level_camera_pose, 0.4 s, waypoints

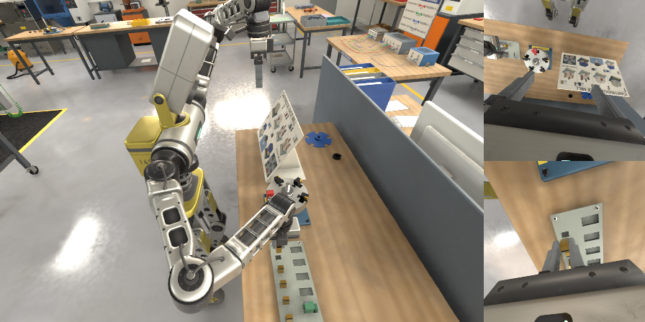R 71 717 366, 0 100 0, 100 0 4, 17. L 35 295 736, 0 100 0, 4 0 100, 110. Base. Camera 1688, -5 67 74, 100 7 0
R518679342500600500600500504017 L509574434500600500504500600110 B500500500

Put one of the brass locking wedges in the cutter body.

R517658363500600500600500504000
